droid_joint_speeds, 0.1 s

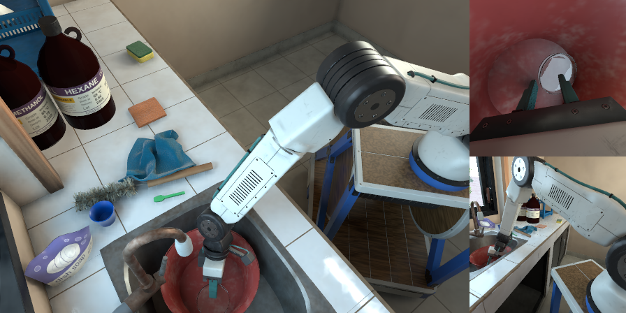R joints 63 59 91 52 30 -22, 622 -598 655, 43 2 -90, 90 5 43, 42. Camera 866 -503 1555, -60 -11 -79, -19 98 1

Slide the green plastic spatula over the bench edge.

[0.00, 0.00, 0.00, 0.00, 0.00, 0.00, 0.62]
